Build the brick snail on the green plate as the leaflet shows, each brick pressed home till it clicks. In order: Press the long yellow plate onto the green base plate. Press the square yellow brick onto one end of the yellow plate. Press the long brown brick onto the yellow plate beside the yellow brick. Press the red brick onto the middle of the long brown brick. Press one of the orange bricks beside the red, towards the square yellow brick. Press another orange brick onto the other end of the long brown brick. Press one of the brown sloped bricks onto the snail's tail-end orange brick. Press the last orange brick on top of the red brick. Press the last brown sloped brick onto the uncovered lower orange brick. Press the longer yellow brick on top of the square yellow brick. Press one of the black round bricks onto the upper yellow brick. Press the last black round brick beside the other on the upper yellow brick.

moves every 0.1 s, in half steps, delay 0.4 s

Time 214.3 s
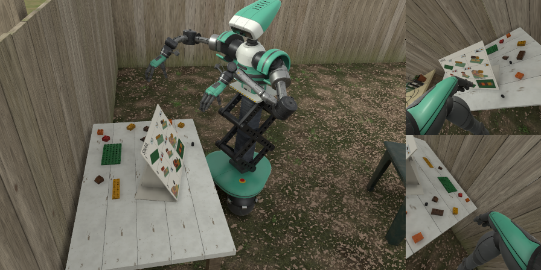C533 R444683680501600501416501445096t515488623i521606624m504606625r487607622l472604602e488645774 L522680596499600500584501555096t515512623i521394624m504394625r488393622l472396602e613670577

hold
R508500506500496500500
R522500514500492500500
R544498527500484500500
R565498540499476502500 L502498501
R569498545499474502500
R565498543500476500500
R553500533501480498500
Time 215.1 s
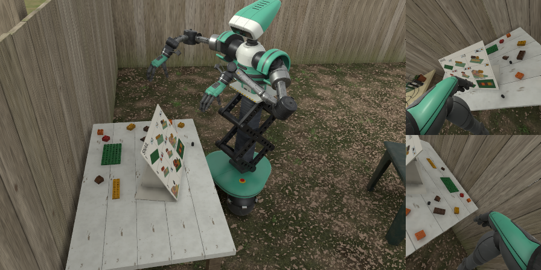C533 R449683682501600501420501440096t515488623i521606624m504606625r487607622l472604602e491645779 L522680596499600500584501555096t515512623i521394624m504394625r488393622l472396602e613670577

R536500521500486500500
R521500512498492499500
hold
R502500501501498498500
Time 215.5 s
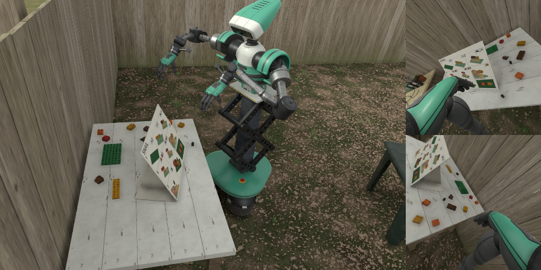C533 R462683691499600500431500427096t515488623i521606624m504606625r487607622l472604602e500645790 L523680596499600500584501555096t515512623i521394624m504394625r488393622l472396602e613670577

hold
hold
B502503504
B507510513
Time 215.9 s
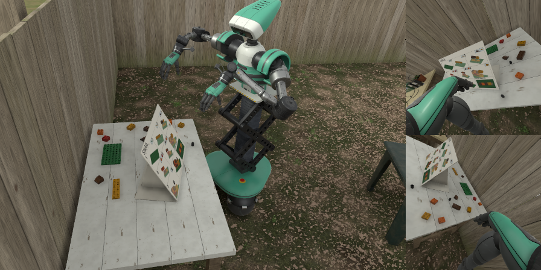C533 R465683693500600500434500425096t515488623i521606624m504606625r487607622l472604602e503644793 L523680596499600500584501555096t515512623i521394624m504394625r488393622l472396602e613670577

B515519525
B522529538
R500500487 B528538549
B532546557
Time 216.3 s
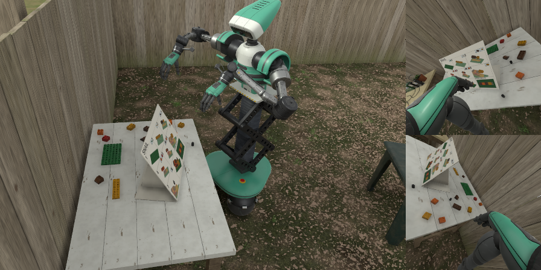C533 R465683690500600500435500424096t515488623i521606624m504606625r487607622l472604602e501644789 L524679594499600499583501556096t515512623i521394624m504394625r488393622l472396602e615670575

B535550563
B536553567
B536553568
B535552566
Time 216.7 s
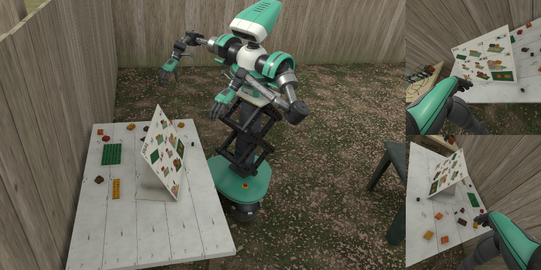C533 R466683653500600500446500416096t515488623i521606624m504606625r487607622l472604602e489644758 L538680566500600499575501567096t515512623i521394624m504394625r488393622l472396602e631670561

B533548561
B530542554
B525534545
B519526534
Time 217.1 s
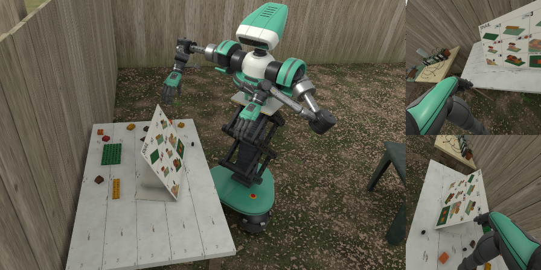C533 R478683602500600500464500407096t515488623i521606624m504606625r487607622l472604602e480644709 L566680530500600500560500580096t515512623i521394624m504394625r488393622l472396602e658670544

B512516521
hold
B503500503
B505498505
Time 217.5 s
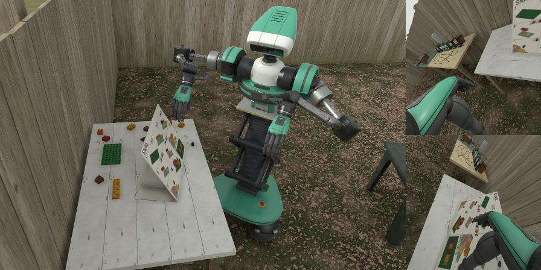C533 R493683568500600501477501403096t515488623i521606624m504606625r487607622l472604602e480644675 L589680509499600500549500587096t515512623i521394624m504394625r487393622l472396602e678670536

B510499509
B515499513
B519499516
B522498520
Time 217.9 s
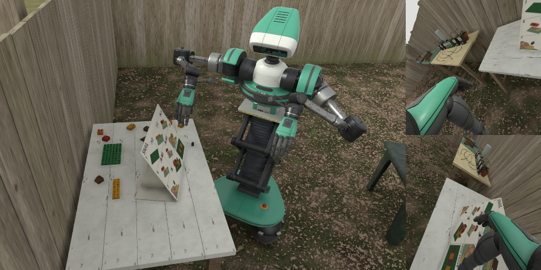C533 R494682565500600500479500402096t515488623i521606624m504606625r487607622l472604602e479644670 L591679508499600499547501588096t515512623i521394624m504394625r488393622l472396602e680670535

B525497523
B529497527
B532497530
B535497532
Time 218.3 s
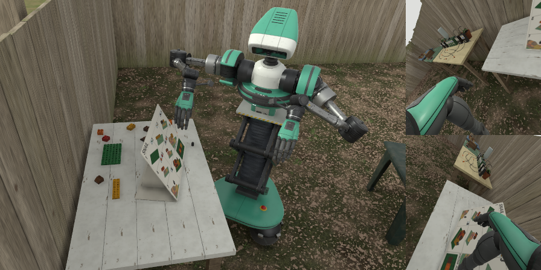C533 R494683552500600500483500401096t515488623i521606624m504606625r487607622l472604602e473644658 L593680500499600500543501590096t515512623i521394624m504394625r488393622l472396602e680670532

B537497534
B539497536
B541496538
B543496539
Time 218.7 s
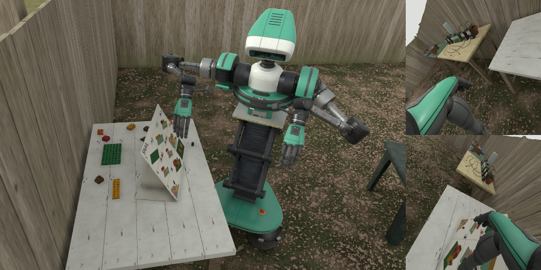C533 R493683532500600500492500400096t515488623i521606624m504606625r487607622l472604602e464644635 L597680489500600499535501594096t515512623i521394624m504394625r488393622l472396602e681670528

B544496540
B544497541
B545497542
B545497542
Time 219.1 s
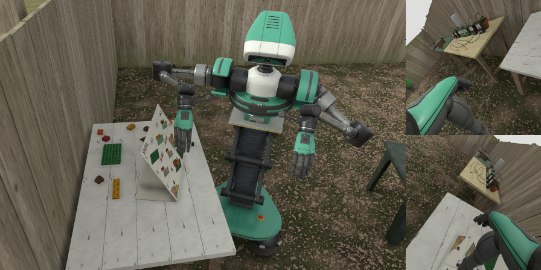C533 R496683506500600500503500400096t515488623i521606624m504606625r487607622l472604602e456644605 L604680475500600499524501597096t515512623i521394624m504394625r488393622l472396602e683670522

B545496541
B544496541
B543496540
B541496538
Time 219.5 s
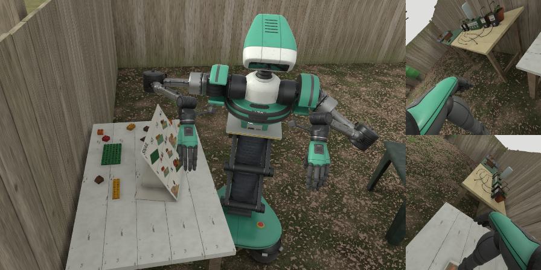C533 R502683478500600500515500401096t515488623i521606624m504606625r487607622l472604602e450644571 L613680460500600499512501599096t515512623i521394624m504394625r488393622l472396602e686670517

B539497536
B537497534
B535497532
B532497530
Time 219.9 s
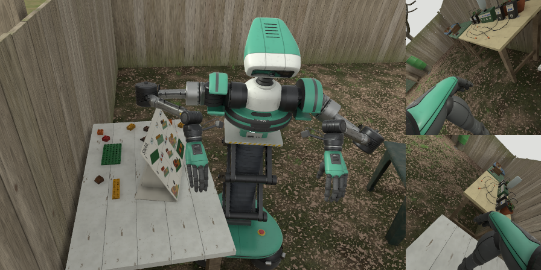C533 R511683451500600500526500404096t515488623i521606624m504606625r487607622l472604602e449644538 L624680446500600499501501600096t515512623i521394624m504394625r488393622l472396602e689670512

B529497527
B526497524
B522498520
B518498517
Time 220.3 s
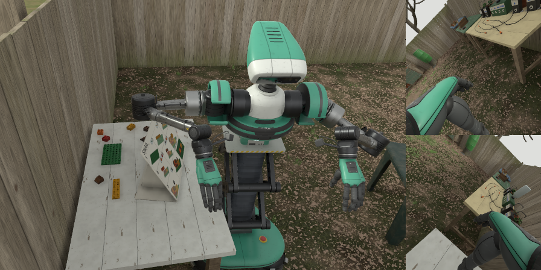C533 R521683430500600500536500407096t515488623i521606624m504606625r487607622l472604602e451644511 L634680436500600499491501600096t515512623i521394624m504394625r488393622l472396602e693670508

B514499513
B510499510
B506499506
hold
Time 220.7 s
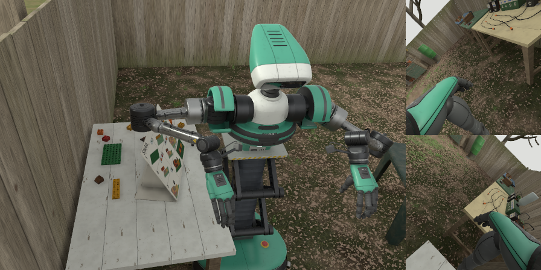C533 R528683418500600500541500409096t515488623i521606624m504606625r487607622l472604602e453644494 L640680430500600499485500599096t515512623i521394624m504394625r488393622l472396602e695670506

hold
hold
hold
hold
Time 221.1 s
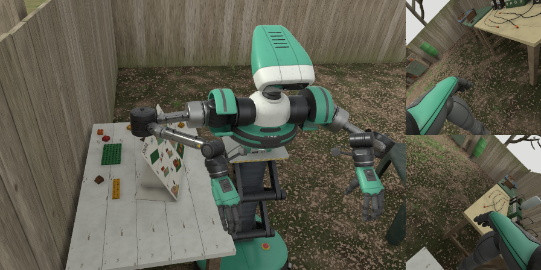C533 R531683414500600500543500410096t515488623i521606624m504606625r487607622l472604602e454644488 L643680429500600499483501598096t515512623i521394624m504394625r488393622l472396602e696670505

hold
hold
hold
hold
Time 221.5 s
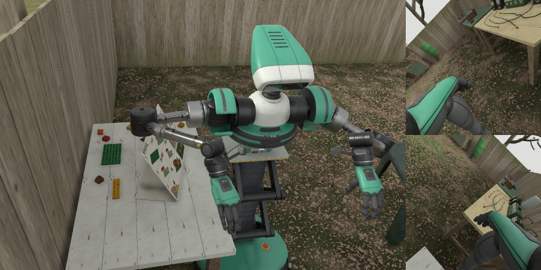C533 R531683414500600500543500410096t515488623i521606624m504606625r487607622l472604602e454644488 L643680429500600499483501599096t515512623i521394624m504394625r488393622l472396602e696670505

Lr500502501
Li501500500m501500500r500525500l501510505
Li502500500m502500500r501555484l504540505
Li502500500r502560458l507562484
Lr502539446l506553457
Ll503525456
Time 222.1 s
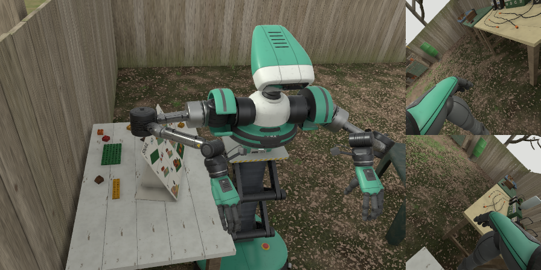C533 R531683414500600500543500410096t515488623i521606624m504606625r487607622l472604602e454644488 L643680429500600499483501599096t515512623i521394624m504394625r488400623l472397603e696670505

Li501500500l500503472
Lr500500496l500500492
Ll501500498
Ri499500500m500491500r500498500 Ll501500498
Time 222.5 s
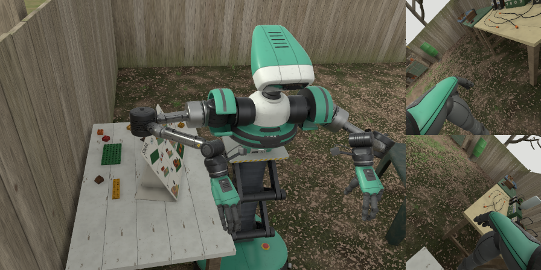C533 R531683414500600500543500410096t515488623i521606624m504606625r487607622l472604602e454644488 L643680429500600499483501599096t515512623i523394624m506394625r490460571l479462570e696670505

Ri497500500m500470494r500475500l501490505
Ri495500500m501447474r501445484l504460505
Ri495500500m502449453r502440459l507438484
Rm502469457r502461446l506447457
Rr502486465l503475456
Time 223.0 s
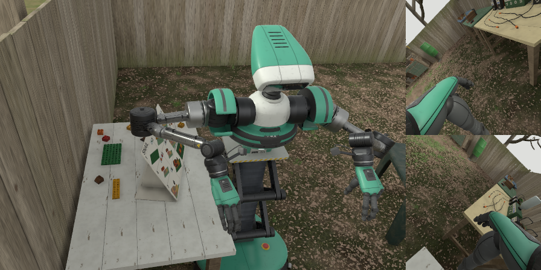C533 R531683414500600500543500410096t515488623i521606624m504601625r487605622l472604602e454644488 L643680429500600499483501599096t515512623i524395624m506394625r490460567l479461561e696670505

Rm501499492l500497472
Rr500500498l500501493
Rm500500499r500501495l500501496
hold
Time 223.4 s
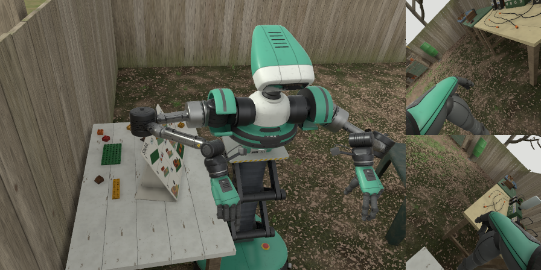C533 R531683414500600500543500410072t515488623i515605624m506544579r489540576l479538578e454644488 L643680429500600499483501599096t515512623i524395624m506394625r490460567l479461560e696670505

R495500503500498500500t500504501i500491502 Lt500496501i500507501m500504500
R484506509500494500500t500509502i500485502 Lt500491501i500513501m500509500
R465512519500486500500t500511501i500484497 Lt500489501i500514501m500512500
R441520534500476500500t500512500i500488493 Lt500487500i500512500m500512500
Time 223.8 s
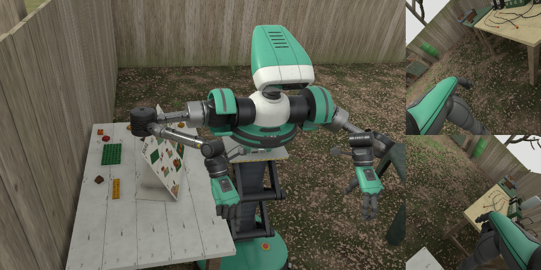C533 R531683414500600500543500410072t515488623i515605624m506544575r490540568l478539561e454644488 L643680429500600499483501599096t515512623i524395624m506394625r490460567l479461560e696670505

R420526546500468500500t500510496i500490485 Lt500488500i500511500m500512500
R404532554500460500500t500510491i501490486 Lt500487500i500509500m500512500
R392536560500456500500t500512483i500497492e498494610 Lt500493500i500504500m500506500
R389540563500456502500t500510486i500497496e504500599 Lt500495500i500502500m500505500
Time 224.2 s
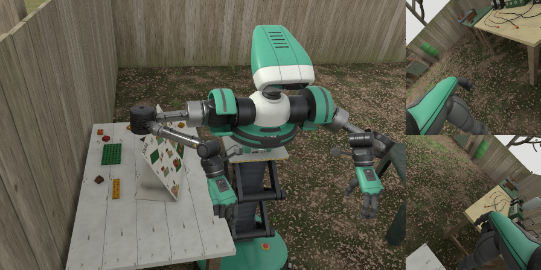C533 R526685417500600500550500413053t515498625i515588624m506544574r490540566l478539560e451644498 L643680429500600499483501599081t515502624i524408626m506404625r490460567l479461560e696670505

R391540568500456502500t499505498i500497498e510506582 Lt500495500i500503500r500500499
R394540572502460500500t499497503i500500499e513506571 Lt500501500i500501500m500501500
R395542575502462500500t500501498i500500499e515508561 Lt500497500i500502500m500502500
R397540577502464502500t501510494i501493498m500500498r500500498l501500498e515508551 Lt499500500i500499500
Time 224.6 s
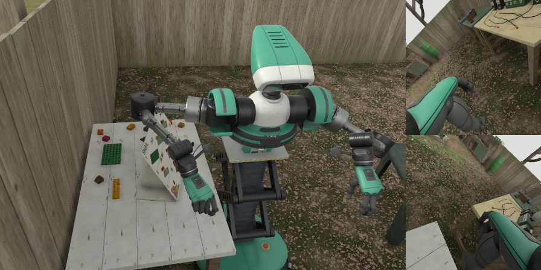C533 R505692429500600500572500431033t516513613i516579609m506544574r490540566l478539560e450642521 L643680429500600499483501599058t515489624i524418626m506416625r490460567l479461560e696670505

R399540578502464502500t501501496i500499500m499500500r500500501l501500500e514508540 Lt500499500
R398540580502464502500t500501500i500497500m500500499r500500501e511506531
R398542582503466503500t500497499i499504501m500500501r500500501e509506523
R400542582504468501500i500502500
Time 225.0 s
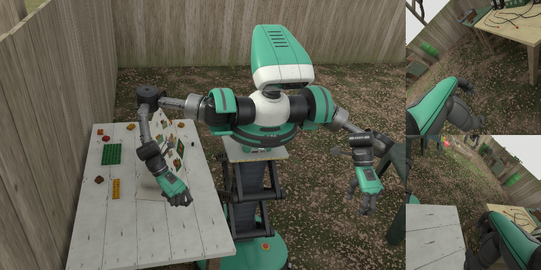C533 R483700444501600499589499454030t515515610i516577607m506544574r490540566l478539560e453644536 L643680429500600499483501599053t515487624i524420626m506418625r490460566l479461560e696670505

R402540582504470501500
R403540585502470502500
R405540587502472502500
R406542590503474503500
